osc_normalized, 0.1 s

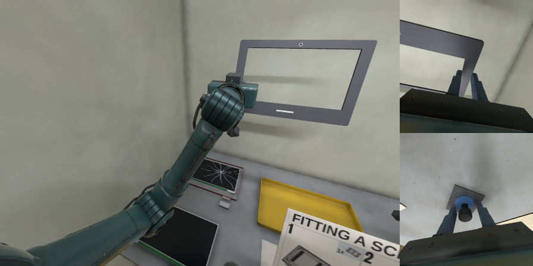R 399 -647 24, -13 -26 -96, 91 -43 0, 46. L 566 -12 472, 99 -16 -4, 16 99 0, 22. Base. Camera 117 16 590, 82 15 -55, 18 -98 0

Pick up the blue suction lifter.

[0.000, 0.000, 0.000, 0.000, 0.000, 0.000, 0.72, 0.000, 0.000, 0.000, 0.000, 0.000, 0.000, 0.76, 0.000, 0.000, 0.000]
